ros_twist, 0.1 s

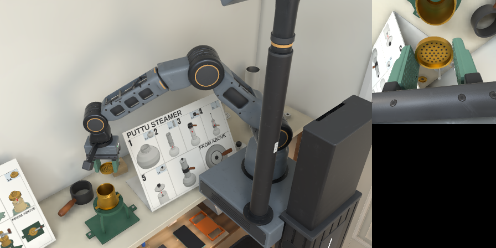R 337 441 231, 0 -1 -100, 66 75 -1, 47. Base. Camera -506 782 1040, 63 -50 -60, -63 -77 -2

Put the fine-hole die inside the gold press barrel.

twist: {linear: {x: -0.044, y: 0.080, z: -0.109}, angular: {x: -0.01, y: 0.01, z: -0.05}}
gripper: {position: 0.037}
cmd_vel: {linear: {x: 0.000, y: 0.000}, angular: {z: 0.00}}
